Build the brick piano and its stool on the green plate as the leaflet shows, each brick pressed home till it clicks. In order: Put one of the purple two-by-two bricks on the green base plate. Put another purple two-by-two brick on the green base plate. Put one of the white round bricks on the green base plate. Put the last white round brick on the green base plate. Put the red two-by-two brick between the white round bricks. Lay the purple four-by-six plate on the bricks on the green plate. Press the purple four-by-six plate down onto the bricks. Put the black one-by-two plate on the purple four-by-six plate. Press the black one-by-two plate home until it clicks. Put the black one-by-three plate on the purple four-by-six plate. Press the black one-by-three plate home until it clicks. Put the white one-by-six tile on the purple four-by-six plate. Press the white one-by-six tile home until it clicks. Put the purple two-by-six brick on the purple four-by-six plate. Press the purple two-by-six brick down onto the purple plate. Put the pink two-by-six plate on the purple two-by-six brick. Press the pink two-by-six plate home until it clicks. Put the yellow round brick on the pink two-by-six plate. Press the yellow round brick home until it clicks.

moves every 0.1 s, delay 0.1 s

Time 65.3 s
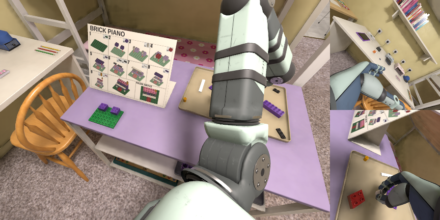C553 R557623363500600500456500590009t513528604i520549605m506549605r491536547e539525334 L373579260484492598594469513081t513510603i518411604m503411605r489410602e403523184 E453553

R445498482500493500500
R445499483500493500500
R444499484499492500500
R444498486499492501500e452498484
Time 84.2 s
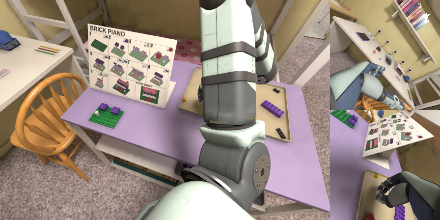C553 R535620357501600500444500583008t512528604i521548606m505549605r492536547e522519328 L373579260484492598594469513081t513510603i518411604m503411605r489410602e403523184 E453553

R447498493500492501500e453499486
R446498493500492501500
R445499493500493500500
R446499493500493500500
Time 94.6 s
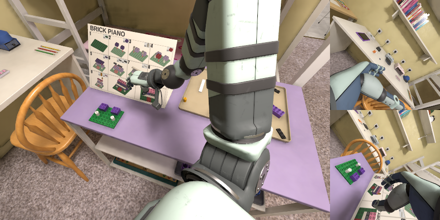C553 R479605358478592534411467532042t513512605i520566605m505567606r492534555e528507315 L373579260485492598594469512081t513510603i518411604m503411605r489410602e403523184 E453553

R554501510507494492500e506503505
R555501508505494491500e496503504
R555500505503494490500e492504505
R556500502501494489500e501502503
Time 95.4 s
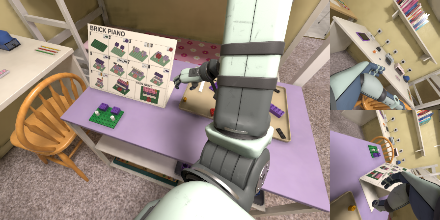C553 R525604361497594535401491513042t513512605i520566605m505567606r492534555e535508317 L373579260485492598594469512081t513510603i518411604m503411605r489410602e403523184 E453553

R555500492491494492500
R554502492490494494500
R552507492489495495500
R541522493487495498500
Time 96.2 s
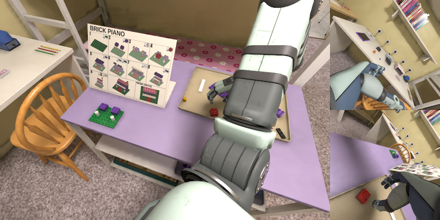C553 R556621356501600505400501500042t513512605i520566605m505567606r492534555e554521327 L373579260485492599594469512081t513510603i518411604m503411605r489410602e403523184 E453553

R501522499497500501500
R500512498
R499507498
hold
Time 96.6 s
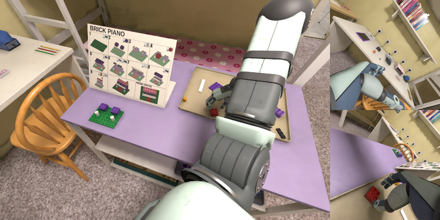C553 R557630356500600500400500499042t513512605i520566605m505567606r492534555e559530332 L373579260484492598594469512081t513510603i518411604m503411605r489410602e403523184 E453553

hold
hold
R501499499
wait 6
R499499499
hold
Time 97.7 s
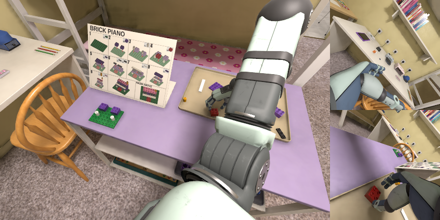C553 R557630356500600500400500499042t513512605i520566605m505567606r492534555e559530332 L373579260484492598594469512081t513510603i518411604m503411605r489410602e403523184 E453553

hold
hold
R500507497500499500500
R500515496
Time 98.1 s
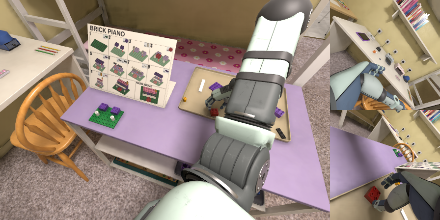C553 R556631355500600500400500499042t513512605i520566605m505567606r492534555e559531333 L373579260484492598594469512081t513510603i518411604m503411605r489410602e403523184 E453553

R500516497
R500511499
R500505499
hold
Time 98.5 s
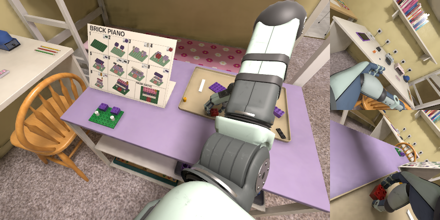C553 R556636355500600500400500498042t513512605i520566605m505567606r492534555e560534334 L373579260484492598594469512081t513510603i518411604m503411605r489410602e403523184 E453553

R500500499
hold
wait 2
Rt500505500i500496500m500496500
Rt500506500i500495500m500494500
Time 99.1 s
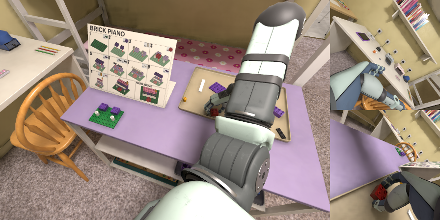C553 R556636355500600500400500498040t513513605i520566605m505566606r492534555e560535334 L373579260484492598594469512081t513510603i518411604m503411605r489410602e403523184 E453553

Rt500506500i500495500
Rt500505500i500494500m500494500
Rt500505500i500494500m500494500
Rt500500499i500497500m500499500
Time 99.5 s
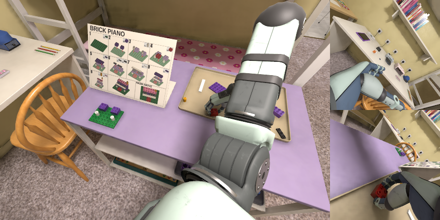C553 R556636355500600500400500498029t513518605i520559606m505559606r492534555e560535334 L373579260484492598594469512081t513510603i518411604m503411605r489410602e403523184 E453553

Rt501509498i499497499m500496498r500500499
Rt502519495i499493498m500493497r500500498
Rt502525493i499490497m500489496r500500497
Rt502523493i499489497
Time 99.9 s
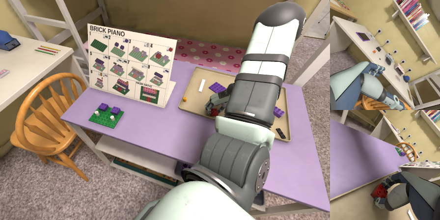C553 R556636355500600500400500498027t513520604i520559605m506559605r492534553e560535334 L373579260484492598594469512081t513510603i518411604m503411605r489410602e403523184 E453553

Rt502523493i499488497m499488496r500500498
Rr500500498
Rr500500498
hold
Rm500489496r500500498
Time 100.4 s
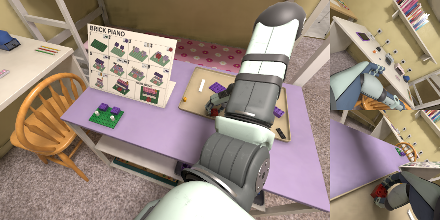C553 R556636355500600500400500498026t513520605i520558605m505558605r492534550e560535334 L373579260484492598594469512081t513510603i518411604m503411605r489410602e403523184 E453553

R500497499
R500495499
R499489498501500500500r500501498
R496483498502500499500
R484481496506501499500
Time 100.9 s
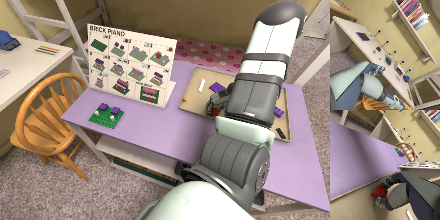C553 R556634355500600500400500498026t513520605i520558605m506558605r492534549e559533334 L373579260484492598594469512081t513510603i518411604m503411605r489410602e403523184 E453553

R468485494511502498500
R454490493515503499500r500501499
R448494492515503501500
R446497492514503504500
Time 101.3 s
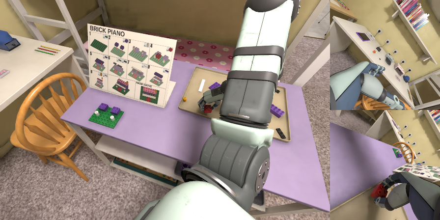C553 R541628354502598517400501502026t513520605i520558605m506558605r492535547e546522331 L373579260484492598594469513081t513510603i518411604m503411605r489410602e403523184 E453553

R446498492512503507500
R447498493510503509500
R447497493508504510500
R446497493505504510500
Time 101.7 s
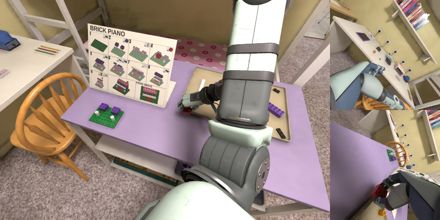C553 R518628351493594533401491506026t513520605i520558605m506558605r492536547e542522331 L373579260484492598594469512081t513510603i518411604m503411605r489410602e403523184 E453553

R447497494502503510500
R446497494499503510500
R447497495497504509500
R446497495495504508500
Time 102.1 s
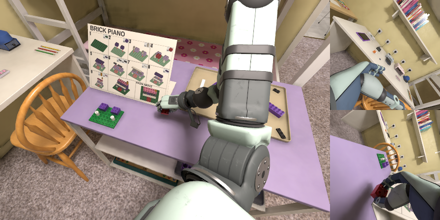C553 R498627349484592536403479510026t513520605i520558605m506558605r492536547e540524333 L373579260484492598594469512081t513510603i518411604m503411605r489410602e403523184 E453553

R446497496494503506500
R446497496492503504500
R446496495491504502500
R446496495490504499500
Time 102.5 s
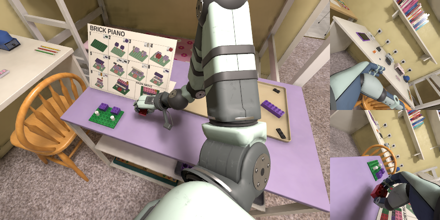C553 R472626347477594527406472519026t513520605i520558605m506558605r492536547e519523331 L373579260484492598594469513081t513510603i518411604m503411605r489410602e403523184 E453553

R445496496489504496500
R444496496488504494500
R445496496488505491500
R449497497489504489500
